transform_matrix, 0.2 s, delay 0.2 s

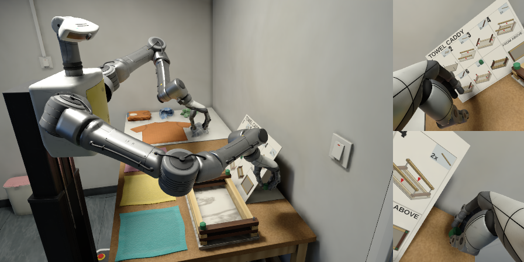R 764 -103 144, 1 0 -100, 100 -1 1, 13, tips 16 36 133, 25 66 135, 6 66 135, -11 61 131. L 521 263 252, 0 -1 -100, -99 -15 0, 32, tips 15 -26 134, 25 -75 136, 6 -74 136, -11 -76 132. Base. Camera 465 -1010 771, 3 92 -39, 100 -4 -2
right matrix: 0.007 1.000 0.009 0.764 1.000 -0.007 -0.003 -0.103 -0.003 0.009 -1.000 0.144; gripper: 0.013; thumb: 0.016 0.036 0.133; index: 0.025 0.066 0.135; middle: 0.006 0.066 0.135; ring: -0.011 0.061 0.131
left matrix: 0.152 -0.988 0.000 0.521 -0.988 -0.152 -0.007 0.263 0.007 0.001 -1.000 0.252; gripper: 0.032; thumb: 0.015 -0.026 0.134; index: 0.025 -0.075 0.136; middle: 0.006 -0.074 0.136; ring: -0.011 -0.076 0.132
base: 0.000 0.000 0.000

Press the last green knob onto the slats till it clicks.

right matrix: 0.003 1.000 0.011 0.725 1.000 -0.003 -0.006 -0.170 -0.006 0.011 -1.000 0.151; gripper: 0.000; thumb: 0.016 0.051 0.129; index: 0.024 0.055 0.132; middle: 0.007 0.059 0.132
left matrix: 0.152 -0.988 0.001 0.521 -0.988 -0.152 -0.006 0.262 0.006 0.000 -1.000 0.252; thumb: 0.014 -0.026 0.134; ring: -0.011 -0.075 0.132
